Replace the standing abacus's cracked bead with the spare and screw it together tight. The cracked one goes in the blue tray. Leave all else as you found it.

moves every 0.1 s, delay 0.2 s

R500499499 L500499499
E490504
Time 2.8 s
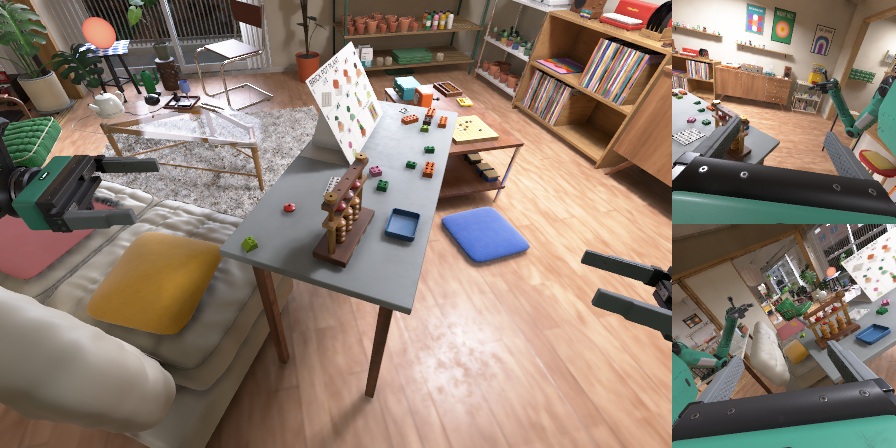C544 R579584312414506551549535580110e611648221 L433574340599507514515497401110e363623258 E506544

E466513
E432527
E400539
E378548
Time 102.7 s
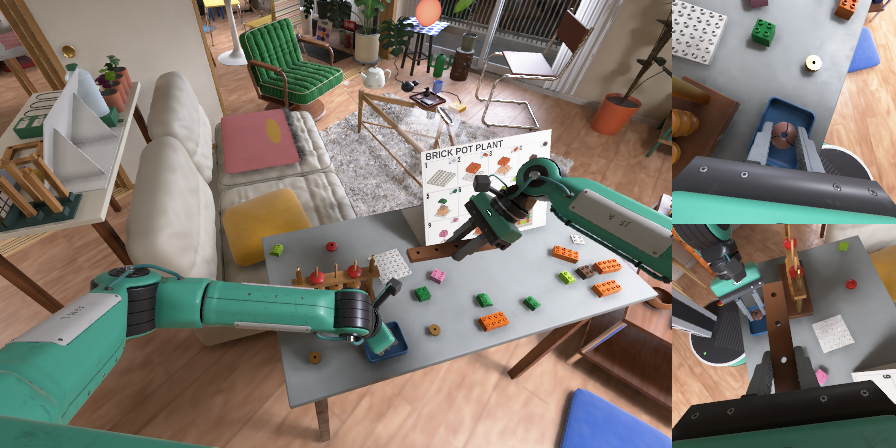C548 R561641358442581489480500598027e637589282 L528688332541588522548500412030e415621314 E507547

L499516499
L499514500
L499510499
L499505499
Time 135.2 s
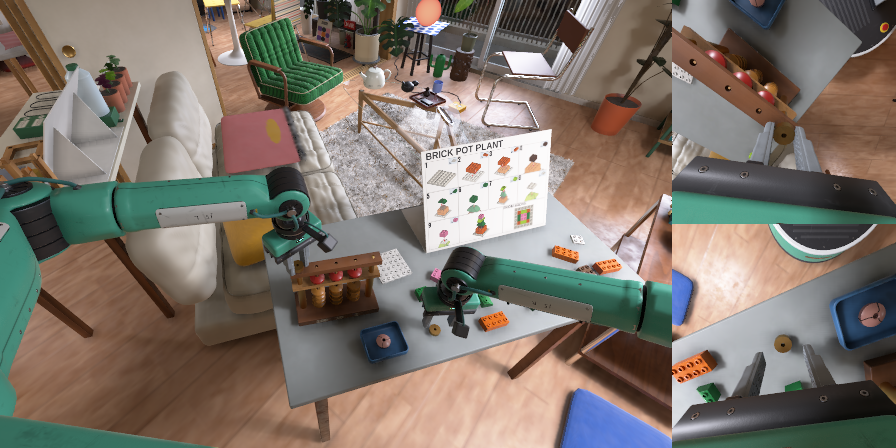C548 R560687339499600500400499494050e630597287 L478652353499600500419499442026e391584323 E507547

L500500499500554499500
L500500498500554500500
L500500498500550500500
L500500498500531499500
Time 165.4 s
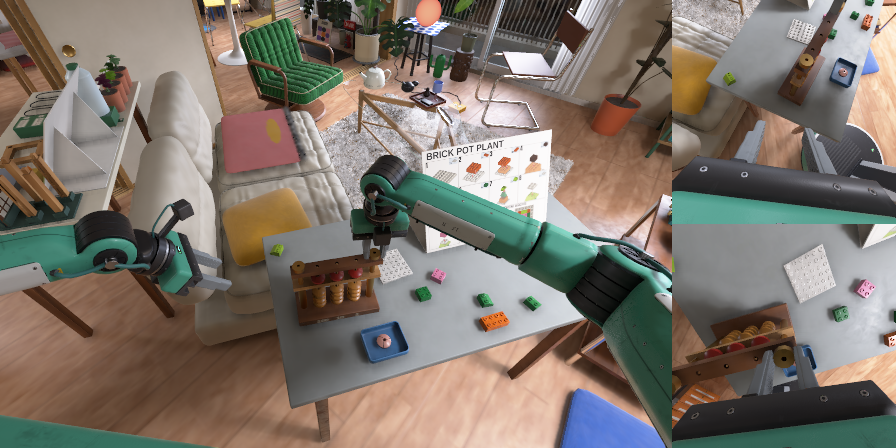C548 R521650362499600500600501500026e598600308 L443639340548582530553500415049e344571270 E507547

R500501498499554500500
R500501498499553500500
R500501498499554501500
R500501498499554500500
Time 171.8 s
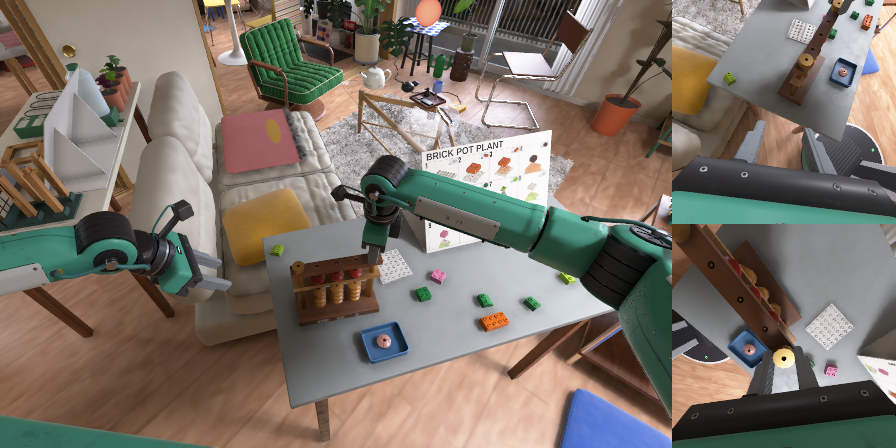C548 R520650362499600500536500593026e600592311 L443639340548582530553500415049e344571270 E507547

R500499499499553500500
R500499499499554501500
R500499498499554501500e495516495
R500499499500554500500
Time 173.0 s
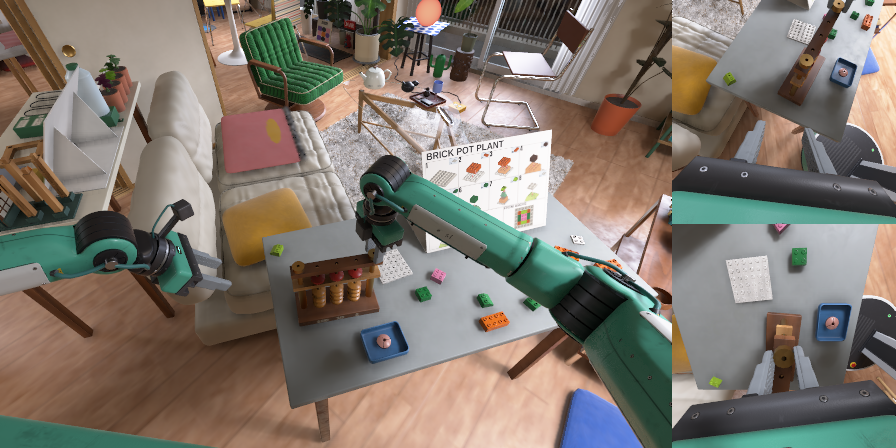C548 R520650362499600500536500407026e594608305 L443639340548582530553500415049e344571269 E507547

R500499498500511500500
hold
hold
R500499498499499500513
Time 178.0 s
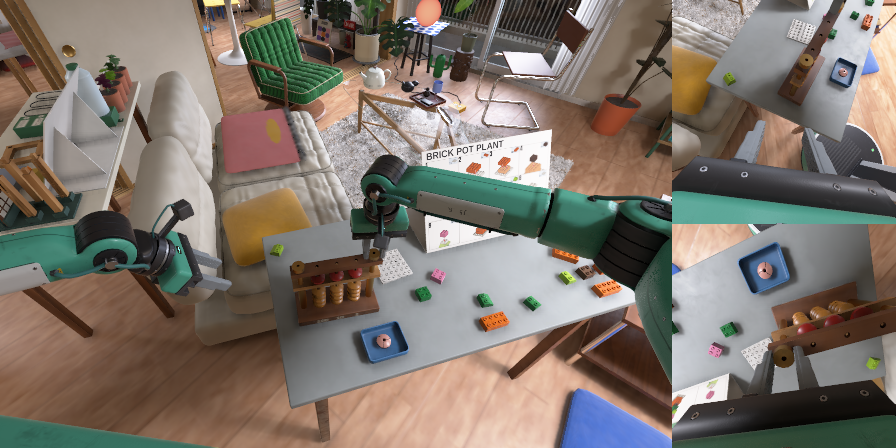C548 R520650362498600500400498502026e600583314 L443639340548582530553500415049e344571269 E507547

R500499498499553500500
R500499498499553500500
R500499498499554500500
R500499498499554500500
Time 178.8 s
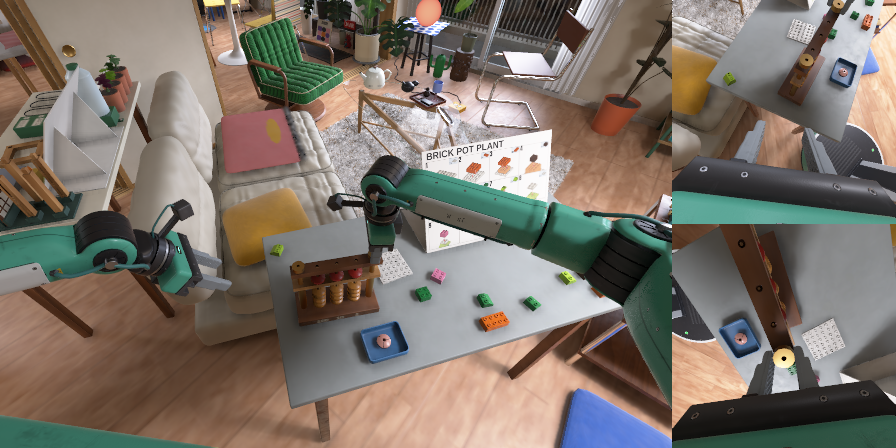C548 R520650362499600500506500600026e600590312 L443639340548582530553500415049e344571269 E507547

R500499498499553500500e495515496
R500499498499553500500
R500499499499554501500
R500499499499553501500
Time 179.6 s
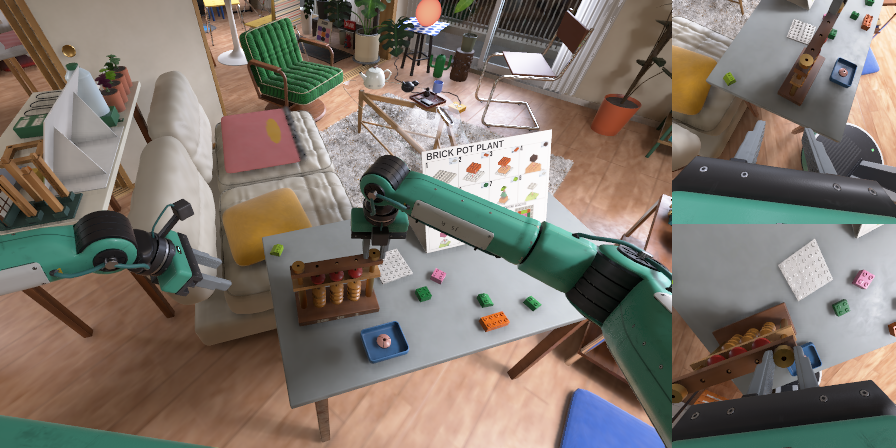C548 R520650362499600500599501490026e597601308 L443639340548582530553500415049e344571269 E507547

R500499498499554500500
R500499498499554500500
R500499498499554500500
R500499498499549500500
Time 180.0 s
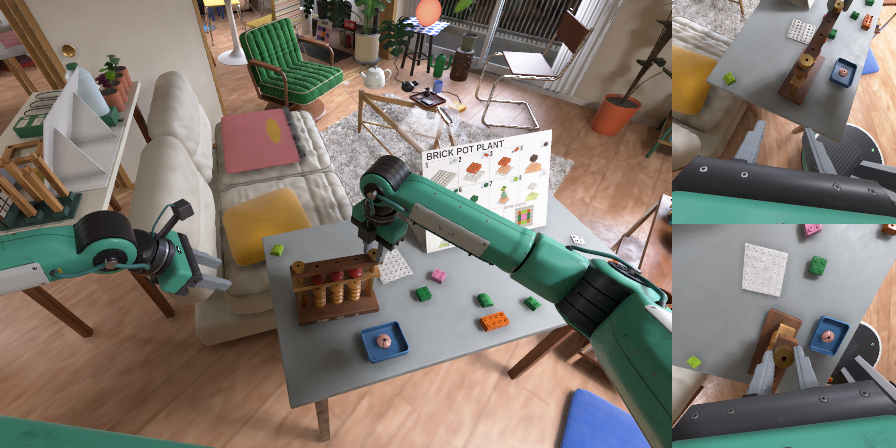C548 R520650362499600500562501421026e595606306 L443639340548582530553500415049e344571269 E507547

R500499498499530500500
R500499498499511500500
hold
hold
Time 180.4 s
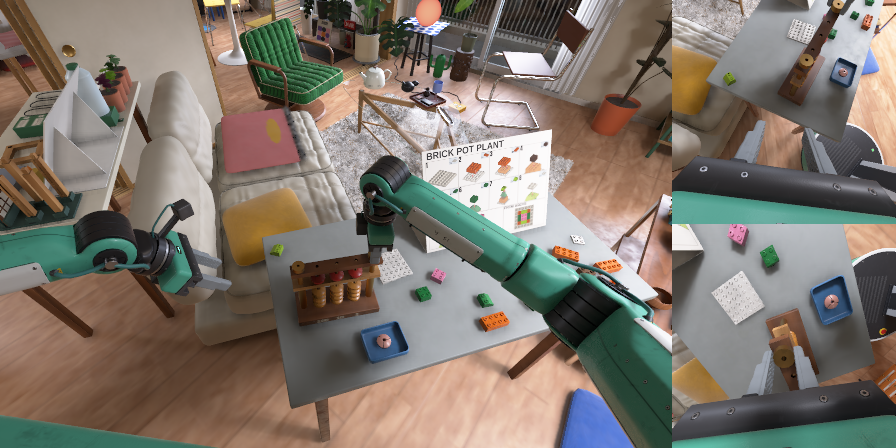C548 R520650362499600500500500400026e593612304 L443639340548582530553500415049e344571269 E507547

R500499498499499500513
hold
hold
R501499499500500500500
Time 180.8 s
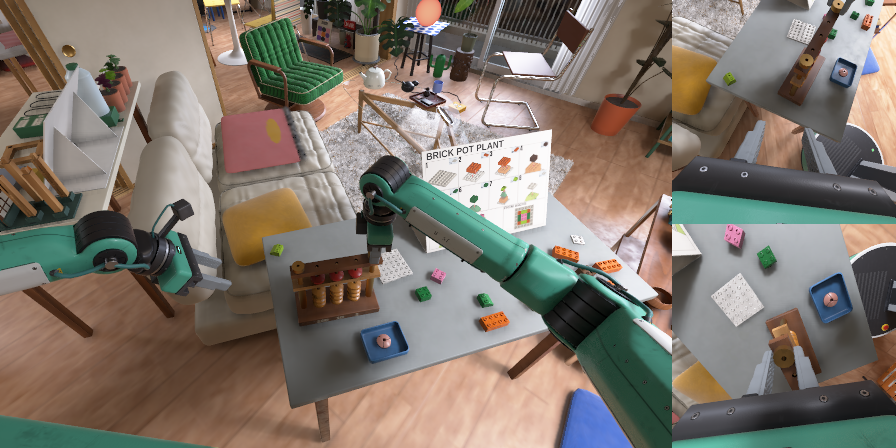C548 R520650362499600500498500400026e593612304 L443639340548582530553500415049e344571269 E507547

R502499499500497500500
R502500499500478501500
R501500499500457501500
R501499499501448500500
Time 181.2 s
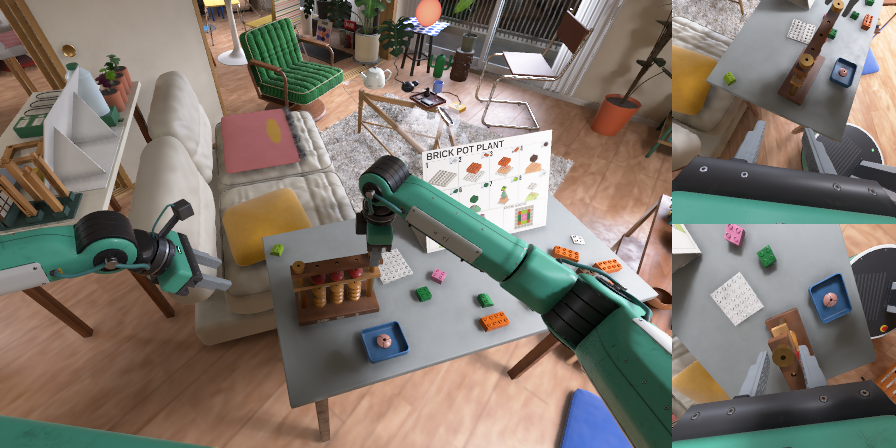C548 R520650362499600500500500400039e593611304 L443639340548582530553500415049e344571270 E507547

R501498499501447500500e504488505
R501498499501447501500
R501499499500447501500
R501499499500446500500
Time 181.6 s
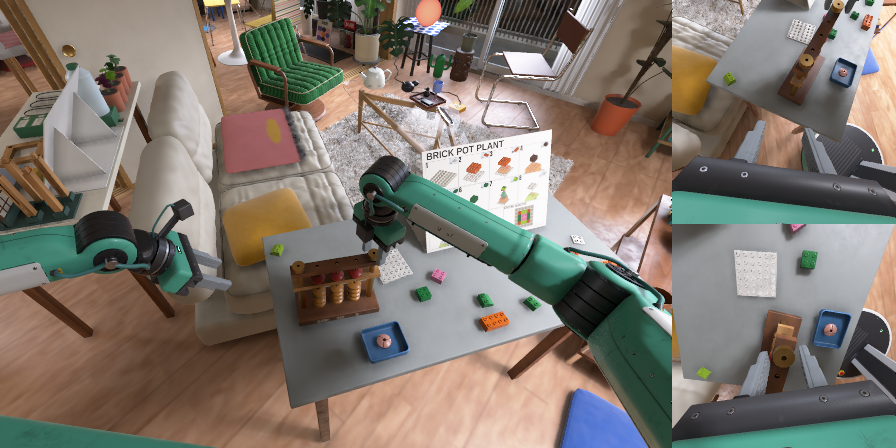C548 R520650362499600500566500424039e595606306 L443639340548582530553500415049e344571270 E507547

R501499499501446500500
R501499499501447501500
R501499499500447501500
R502499499500447500500
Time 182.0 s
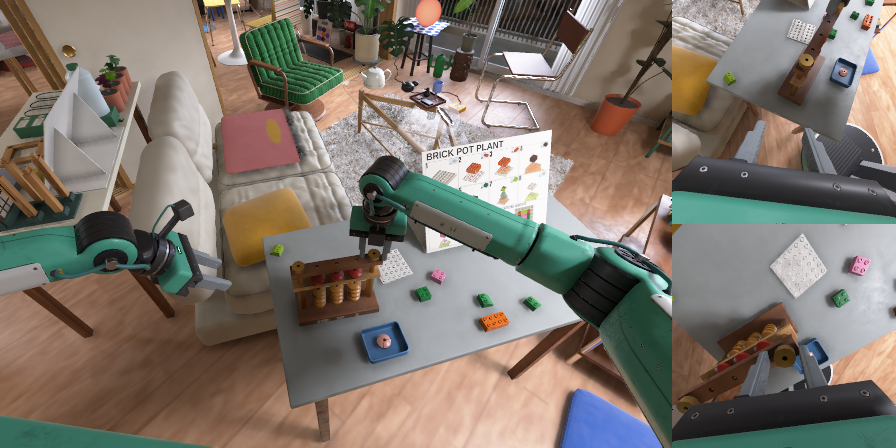C548 R520650362499600500600501495039e597600308 L443639340548582530553500415049e344571270 E507547

R501499499501447500500
R501499499501447501500
R501498499500447501500
R501499499500447501500
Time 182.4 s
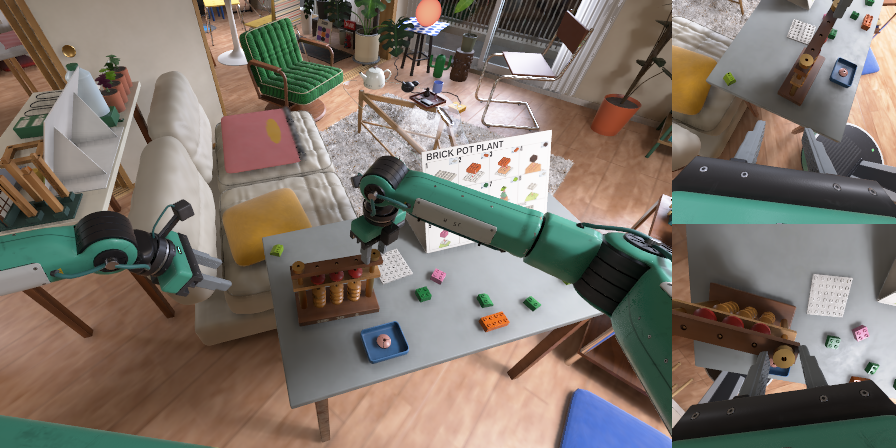C548 R520651362499600500573501568039e599595310 L443639340548582530553500415049e344571270 E507547

R500499499501446501500
R501499499501447500500
R501499498500446500500e499493503
R501498499500447500500
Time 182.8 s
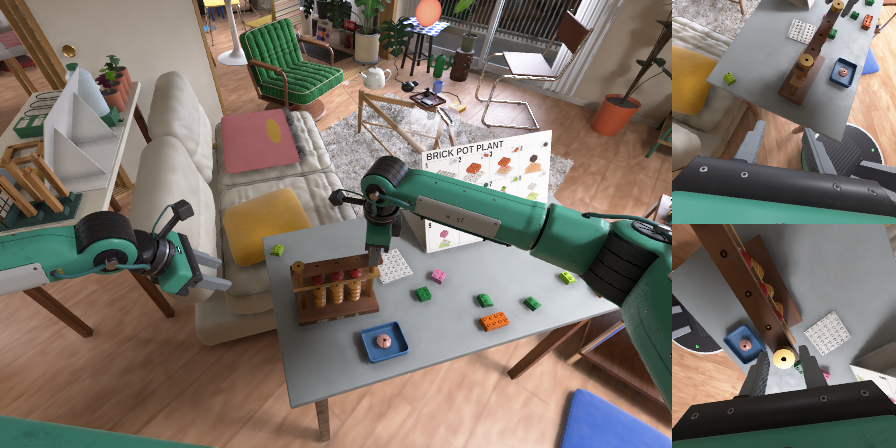C548 R520650362498600500502500600039e600590312 L443639340548582530553500415049e344571270 E507547

R501499499500447500500
R500499499501446501500
R500499499501447501500
R501499498500447500500
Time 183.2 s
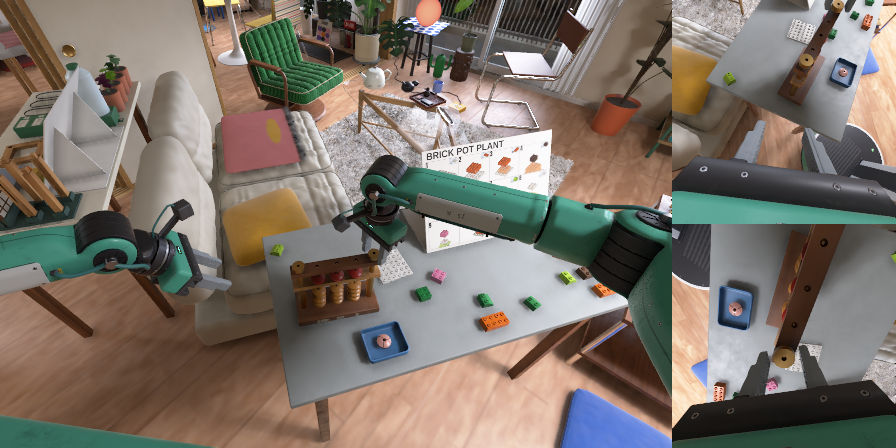C548 R520650362499600499429500570039e600586313 L443639340548582530553500415049e344571269 E507547

R501499499500446500500
R501499499501446500500
R501499499501451500500
R501499499500470500500
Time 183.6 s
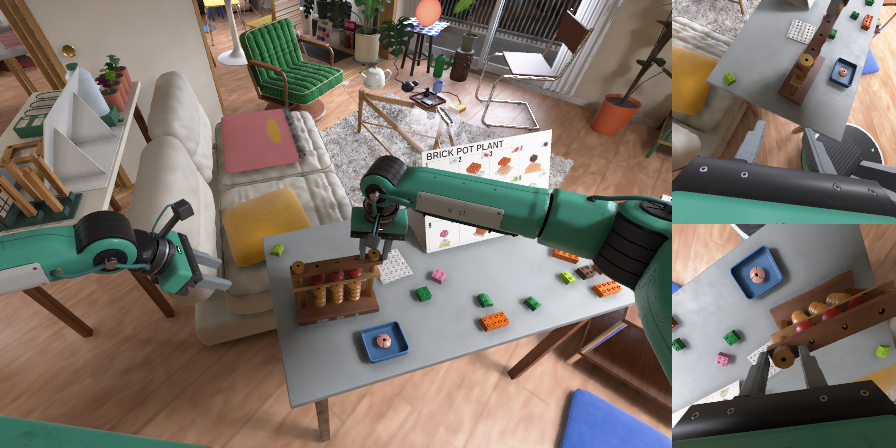C548 R520650362499600500400499497039e600583314 L443639340548582530553500415049e344571269 E507547

R501499499500489500500
hold
R501499499500500500461
hold
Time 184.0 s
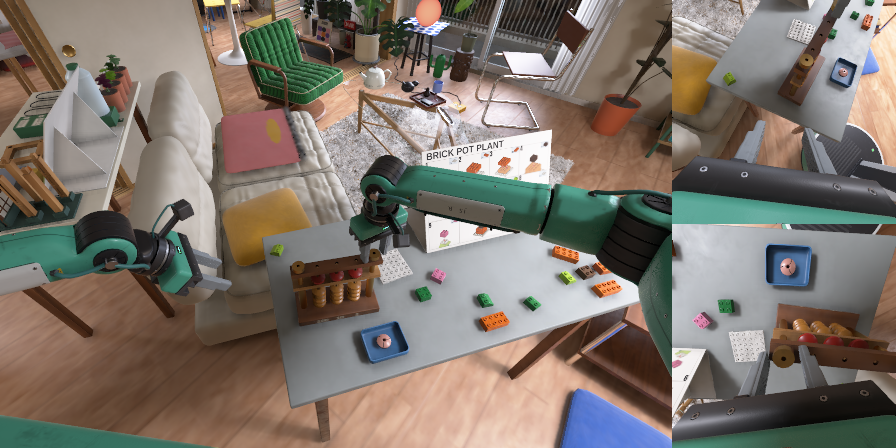C548 R520650362499600500413499451039e600581314 L443639340548582530553500415049e344571269 E507547

hold
hold
R501499498500504500500
R501499498500523500500
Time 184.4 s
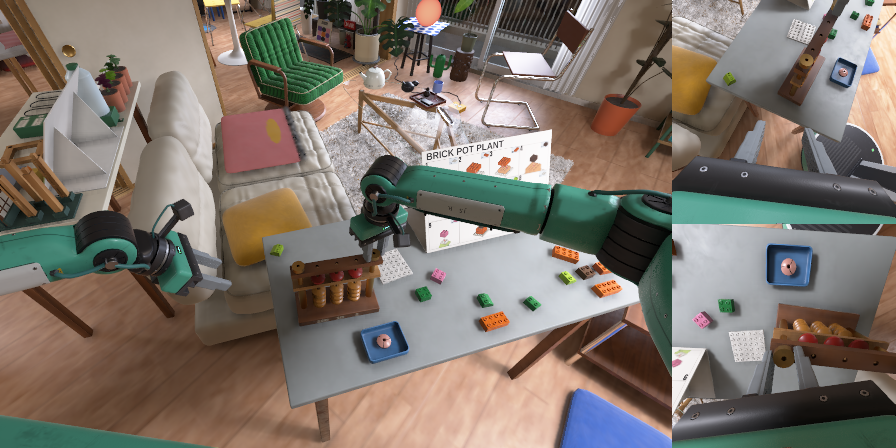C548 R520650362499600500413499451026e600581314 L443639340548582530553500415049e344571269 E507547

R501499498500543500500
R501499498500551500500
R500499498499553500500
R500499498499553500500
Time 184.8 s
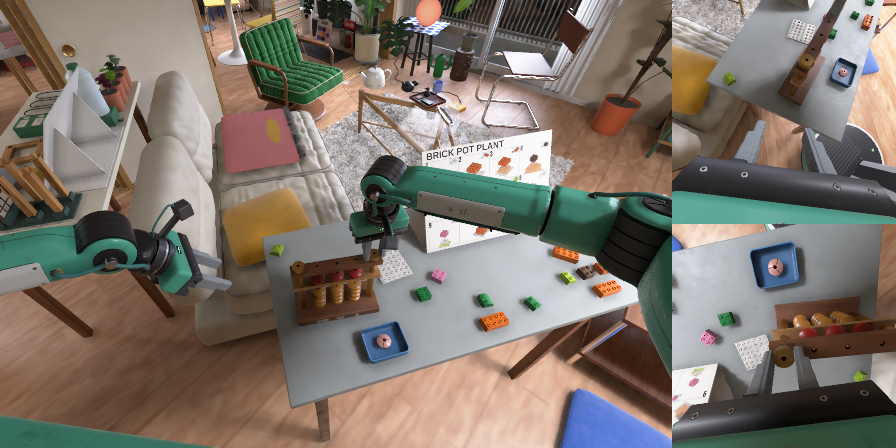C548 R520650362499600500402499482026e600582314 L443639340548582530553500415049e344571269 E507547

R500499498499553500500e498512497
R500499499499554500500
R500499499499554500500
R500499499500554500500
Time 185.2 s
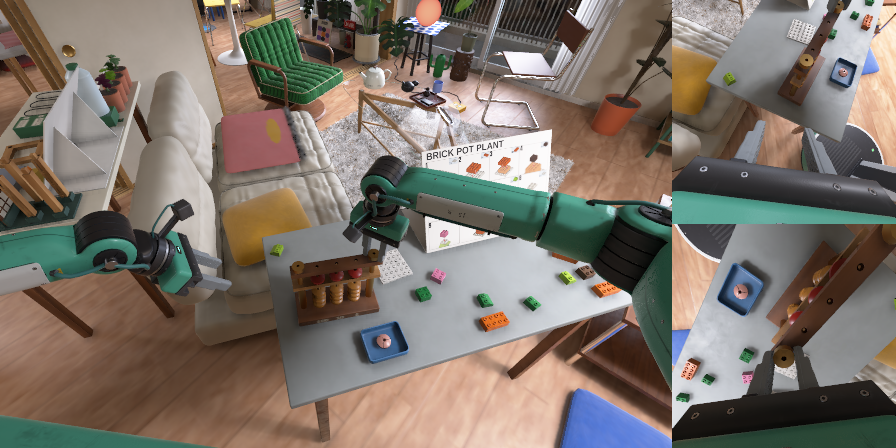C548 R520650362499600500419499558026e600586313 L443639340548582530553500415049e344571269 E507547

R500499498500554500500
R500499498499553500500
R500499499499553500500
R500499499499553500500
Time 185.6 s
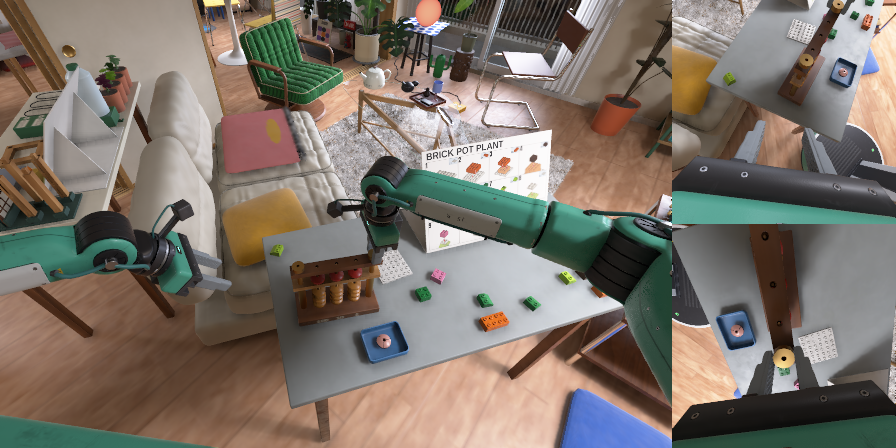C548 R520651362499600500487500599026e600590312 L443639340548582530553500415049e344571269 E507547

R500499499499553500500
R500499498499554500500
R500499498499554500500
R500499499499554501500
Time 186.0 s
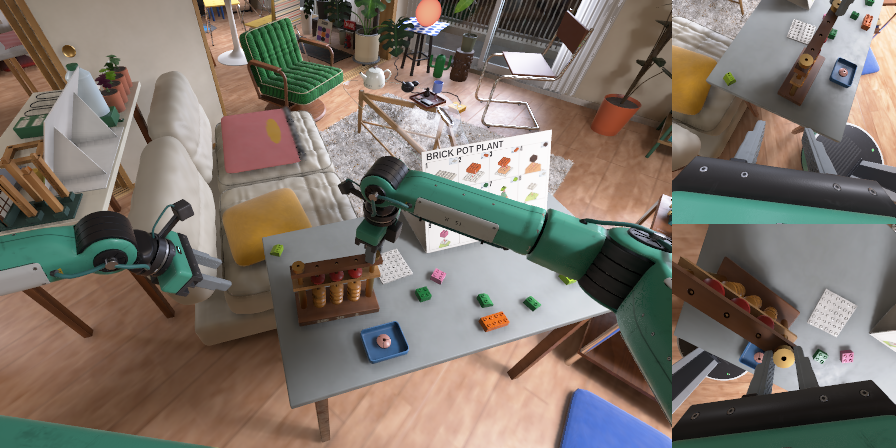C548 R520651362499600500561500579026e599594311 L443639340548582530553500415049e344571270 E507547

R500499499499554501500
R500499499499553500500
R500499499500553500500
R500499499500553500500e493517494
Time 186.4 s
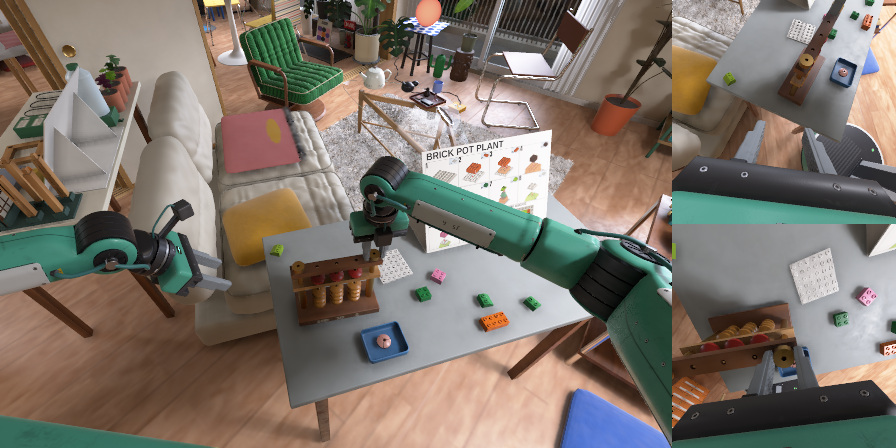C548 R520651362499600500600501510026e598599309 L443639340548582530553500415049e344571270 E507547

R500499499500553500500
R500499498500553500500
R500499498499554500500
R500499499499553500500
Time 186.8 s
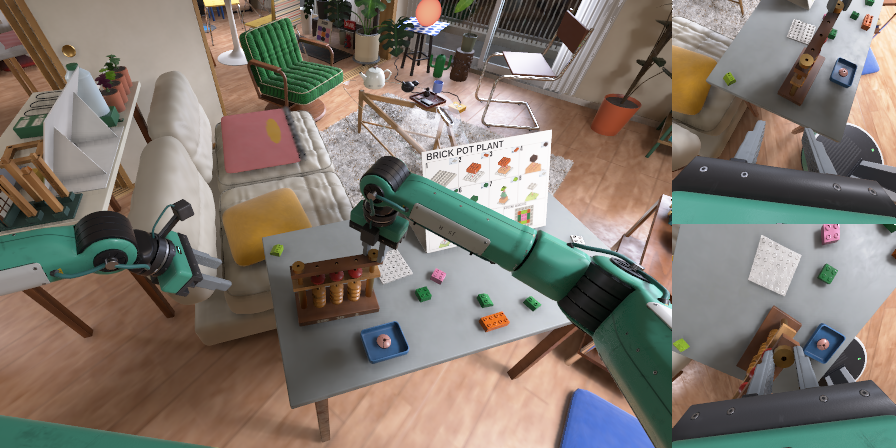C548 R520651362499600500576501435026e596605306 L443639340548582530553500415049e344571269 E507547

R500499499499550500500
R500499498499531500500
hold
hold
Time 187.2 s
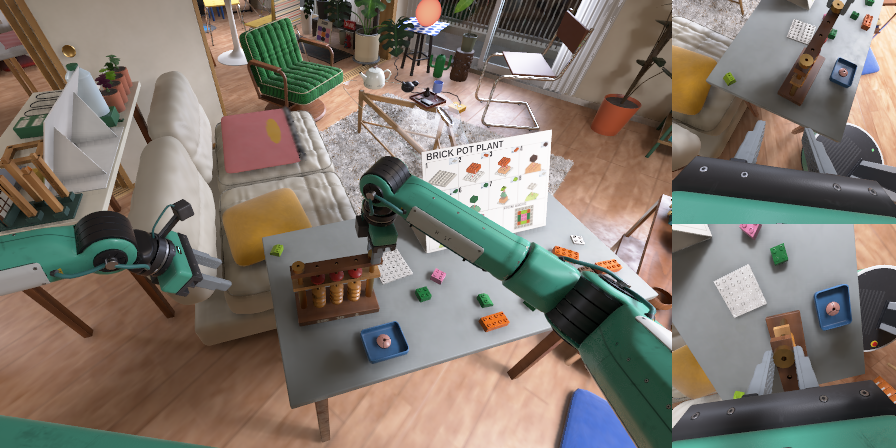C548 R520651362499600500508500400026e593611304 L443639340548582530553500415049e344571269 E507547

R500499498500500500500
hold
hold
R500499498500500500513
hold
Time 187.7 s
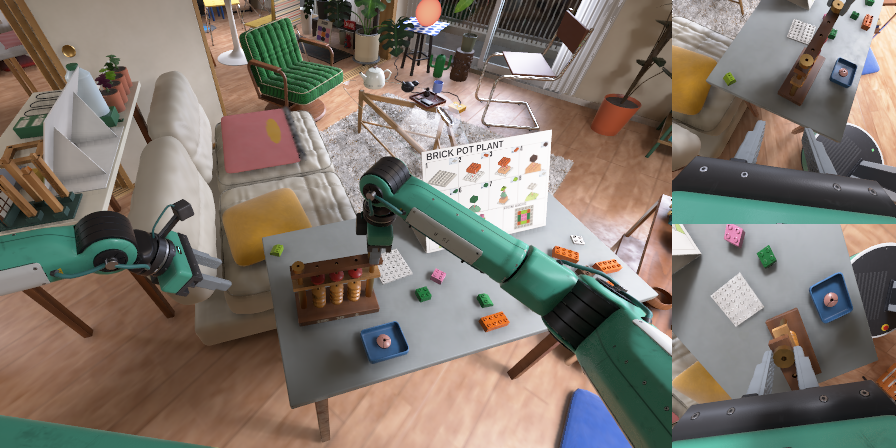C548 R520651362499600500498500400026e593612304 L443639340548582530553500415049e344571269 E507547

hold
hold
R502499500500496500500
R502499500500477500500
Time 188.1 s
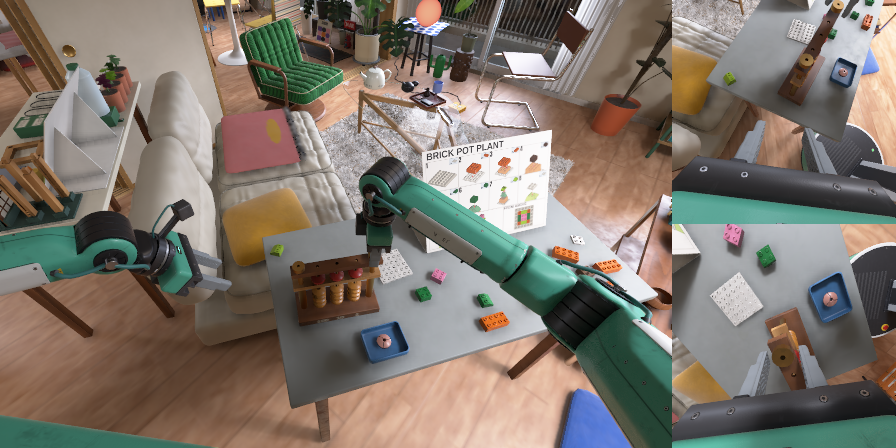C548 R520651362499600500498500400039e593612304 L443639340548582530553500415049e344571270 E507547

R501499499500458500500
R501499498500449501500
R501499499500447501500
R502499499501446500500
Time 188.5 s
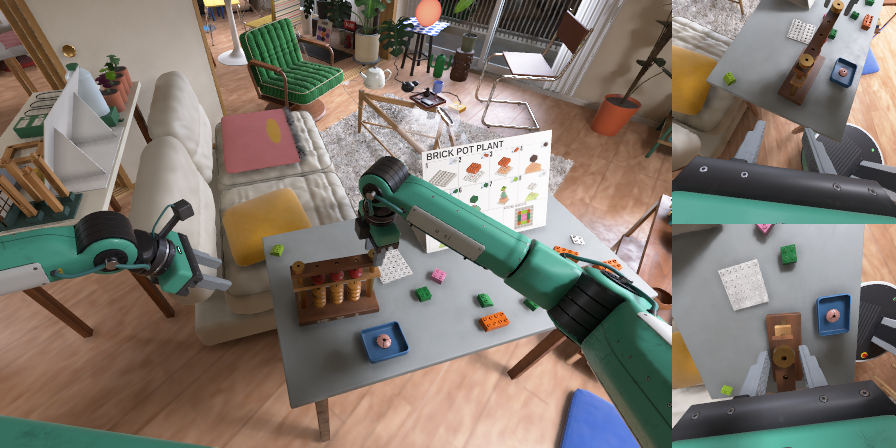C548 R520651362499600500540500408039e594609305 L443639340548582530553500415049e344571270 E507547

R501499499501447500500
R501498499500447501500
R501498499500446501500
R501499499501447501500
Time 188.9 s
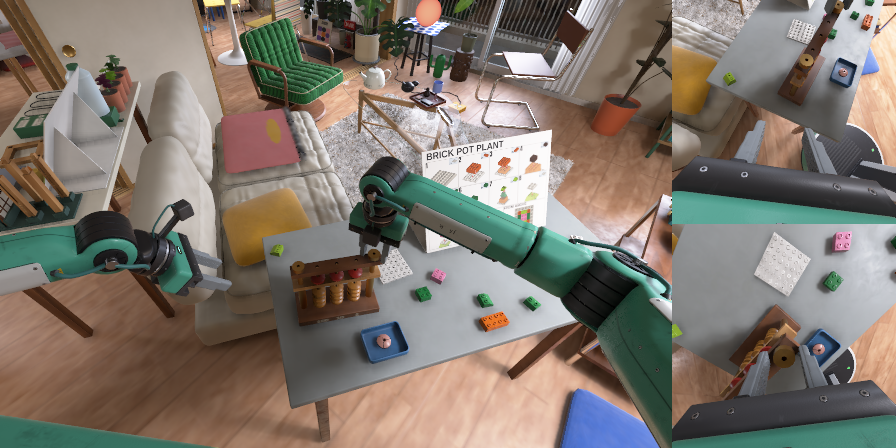C548 R520651362499600500594501465039e597602308 L443639340548582530553500415049e344571270 E507547

R501499499501447500500
R501499499500447500500
R501499499500446501500e501492503
R501499499500447501500
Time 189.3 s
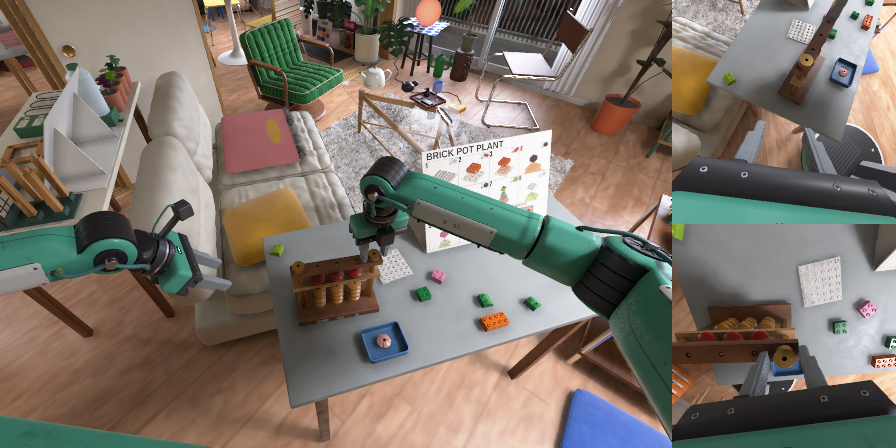C548 R520651362499600500590501544039e599597310 L443639340548582530553500415049e344571270 E507547

R501499499501447501500
R500499499501447501500
R500499498501446500500
R501498499501446500500
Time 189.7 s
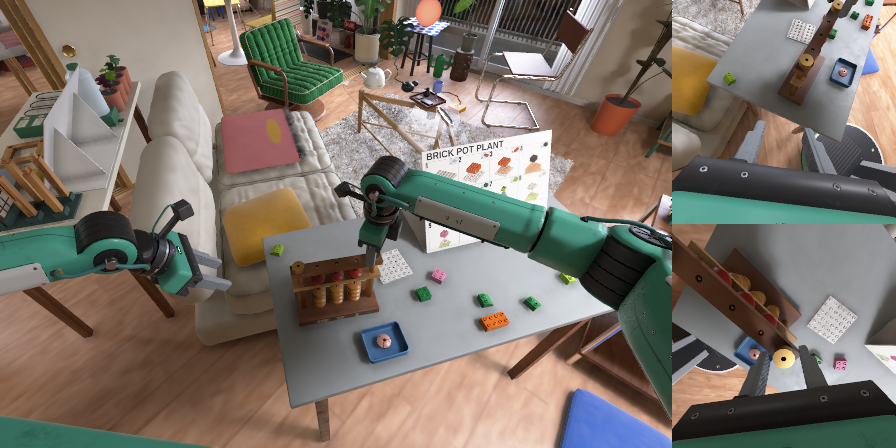C548 R520651362498600500531501595039e600592311 L443639340548582530553500415049e344571270 E507547

R501499499500447500500
R501499499500447500500
R501499498500447501500
R501499499500447501500
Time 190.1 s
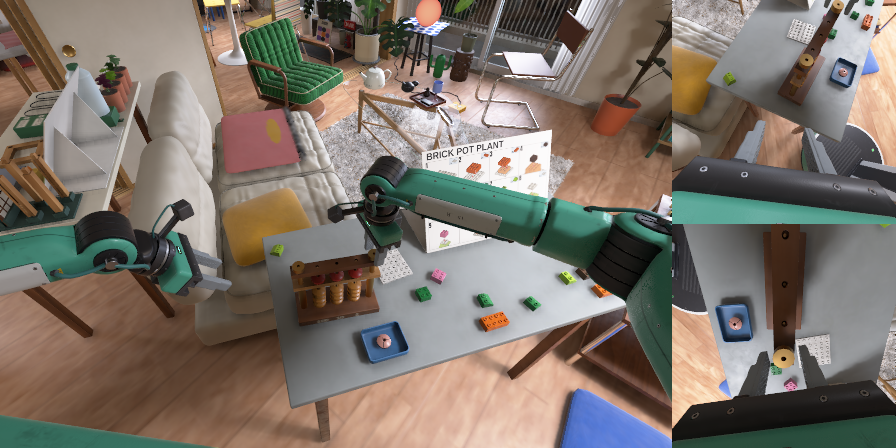C548 R520651362499600500453500588039e600588313 L443639340548582530553500415049e344571270 E507547

R501499499501447500500
R501499499501446500500
R501499499500446500500
R501499499500447500500
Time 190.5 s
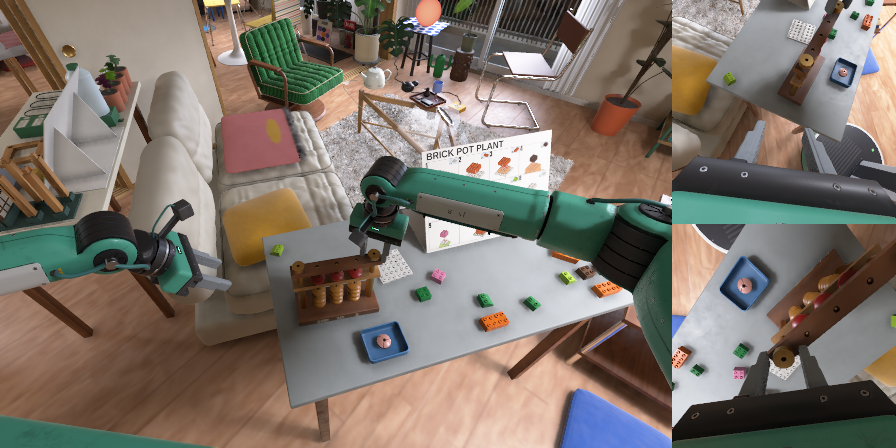C548 R520651362499600500404499527039e600584314 L443639340548582530553500415049e344571270 E507547

R500499498500450501500
R501499499501469501500
R501499499501489500500
hold
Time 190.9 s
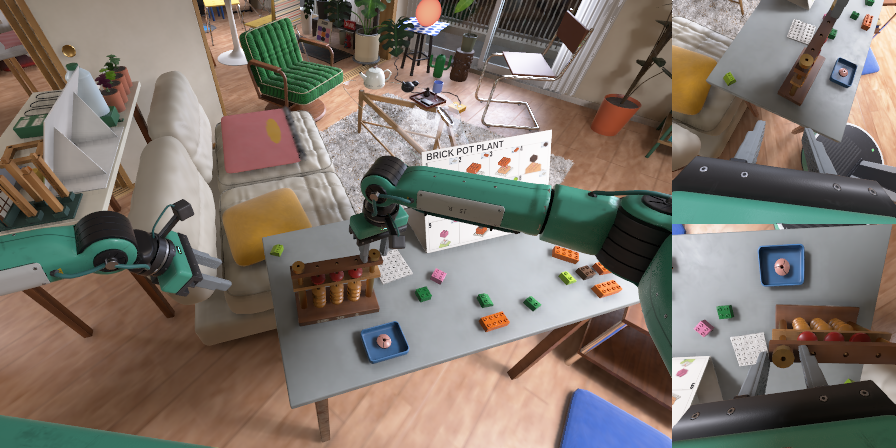C548 R520650362498600499411498455039e600581314 L443639340548582530553500415049e344571269 E507547

R501499499500500500461
hold
hold
hold
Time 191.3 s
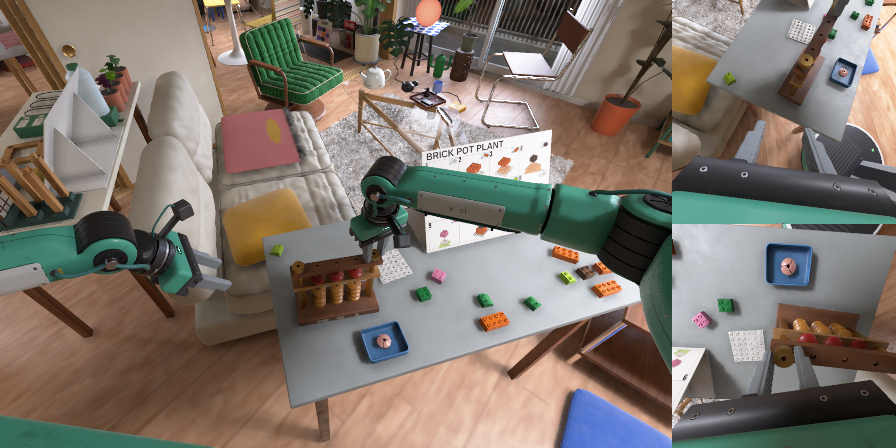C548 R520651362498600500413499451027e600580314 L443639340548582530553500415049e344571270 E507547

R501499499500504500500
R501499499500523500500
R501499499499542500500
R501499499499551500500e498511498
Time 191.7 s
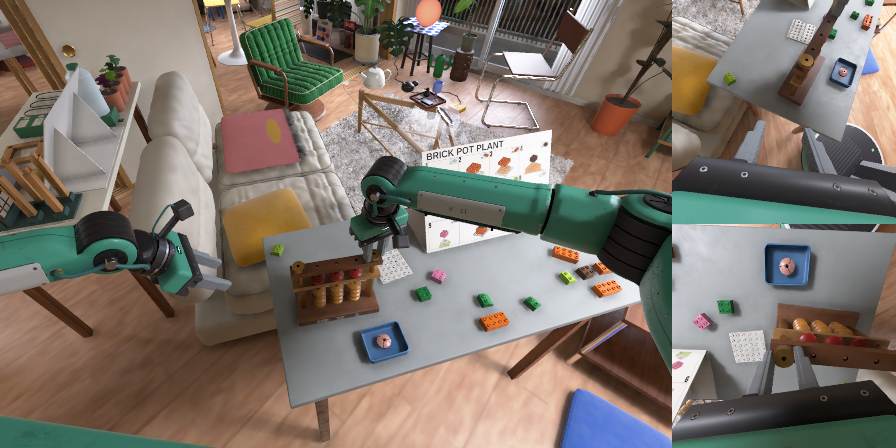C548 R520651362498600500410499457026e600580314 L443639340548582530553500415049e344571270 E507547

R501499499499552500500
R500499498500553500500
R500499499500553500500
R500499499499553500500
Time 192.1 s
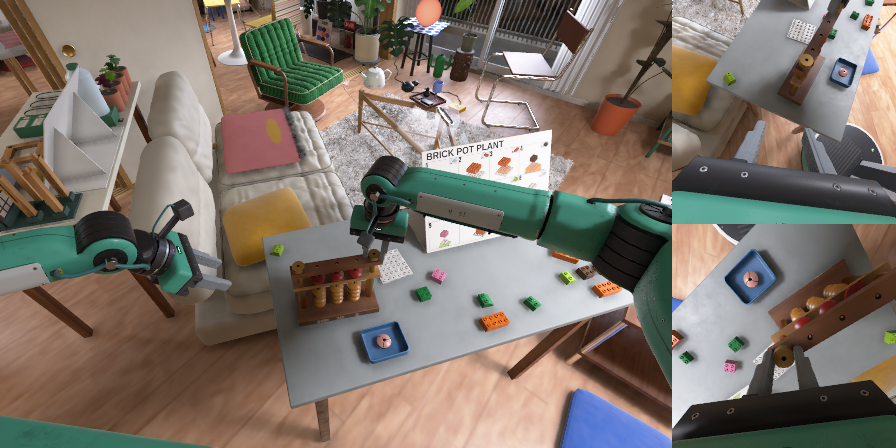C548 R520651362499600500405499531026e600584313 L443639340548582530553500415049e344571269 E507547

R500499498499552500500
R500499498499552500500
R500499499499553500500
R500499499499553500500
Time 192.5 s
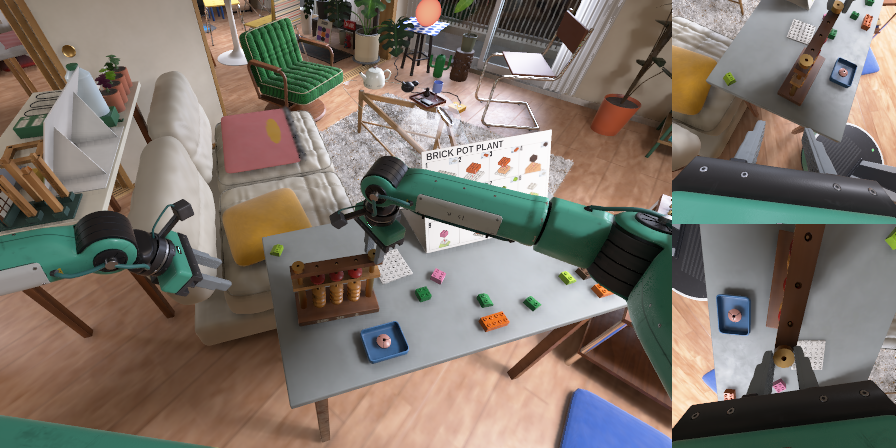C548 R520651362498600500456499590026e600587313 L443639340548582530553500415049e344571269 E507547

R500499498499553500500
R500499498499553500500
R500499498499553500500
R500499499499552500500
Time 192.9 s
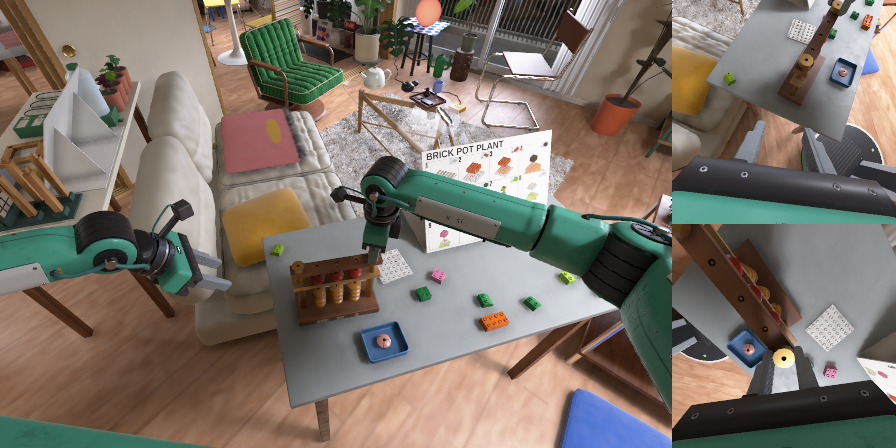C548 R520651362499600500533500594026e600591311 L443639340548582530553500415049e344571269 E507547

R500499499499553500500
R500499499499553500500
R500499499499552500500
R500500499500553500500e494516495
